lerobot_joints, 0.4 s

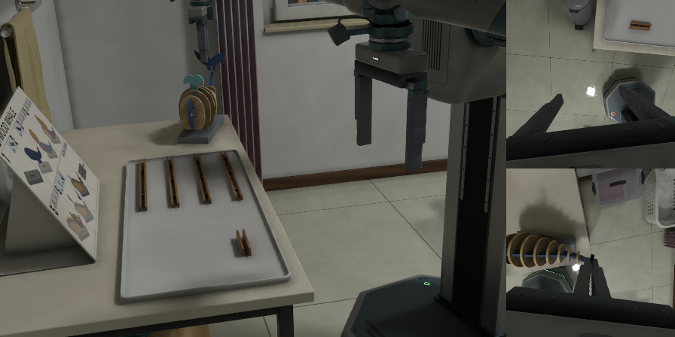R joints 86 95 -78 87 -90 98 -154, 397 -745 931, 0 0 -100, -54 -84 0, 5. L joints 103 69 -87 122 102 -100 54, 471 377 986, 0 0 -100, 0 -100 0, 128. Torso joints 622. Base. Camera 1045 1214 1353, -35 -86 -36, -92 39 -5
{"right_j1.pos": 86.5, "right_j2.pos": 94.5, "right_j3.pos": -78.5, "right_j4.pos": 87.2, "right_j5.pos": -90.3, "right_j6.pos": 98.1, "right_j7.pos": -154.3, "right_grip.pos": 4, "left_j1.pos": 102.7, "left_j2.pos": 68.9, "left_j3.pos": -86.9, "left_j4.pos": 122.1, "left_j5.pos": 101.9, "left_j6.pos": -100.1, "left_j7.pos": 54.4, "left_grip.pos": 100, "t1.pos": 622.2, "forward.pos": 0.0, "left.pos": 0.0, "turn_left.pos": 0.0}

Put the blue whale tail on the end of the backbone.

{"right_j1.pos": 84.0, "right_j2.pos": 95.2, "right_j3.pos": -80.9, "right_j4.pos": 87.8, "right_j5.pos": -89.6, "right_j6.pos": 92.9, "right_j7.pos": -154.4, "right_grip.pos": 0, "left_j1.pos": 102.7, "left_j2.pos": 68.9, "left_j3.pos": -86.9, "left_j4.pos": 122.1, "left_j5.pos": 101.9, "left_j6.pos": -100.1, "left_j7.pos": 54.4, "left_grip.pos": 100, "t1.pos": 622.2, "forward.pos": 0.0, "left.pos": 0.0, "turn_left.pos": 0.0}
